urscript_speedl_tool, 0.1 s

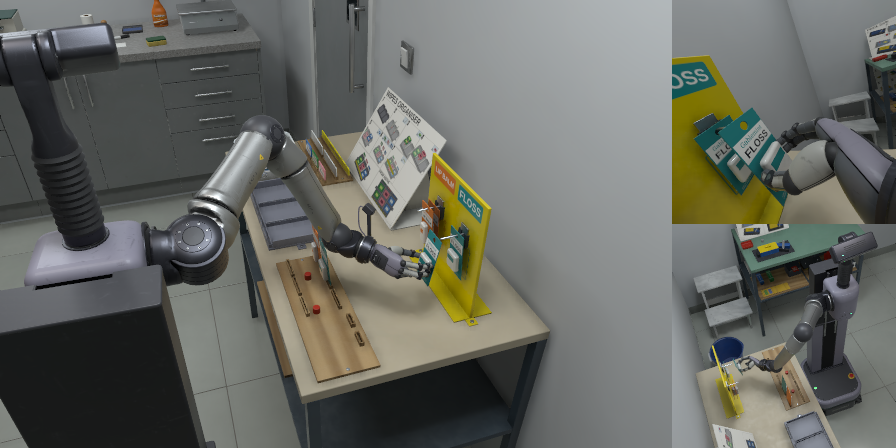R 185 769 955, 91 30 28, 30 -1 -95, 35, tips 12 16 104, 20 63 105, 5 63 105, -8 36 46. Base. Camera 1744, -1 57 82, 100 1 0

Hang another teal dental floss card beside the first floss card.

speedl(in_tool([0.007, 0.000, 0.046, -0.07, 0.24, 0.06]), a=5)
rq_move(193)
set_thumb([0.000, 0.000, 0.000])
set_index([0.000, 0.000, 0.000])
set_middle([0.000, 0.000, 0.000])
set_ring([0.000, 0.000, 0.000])
set_base([0.000, 0.000, 0.00])
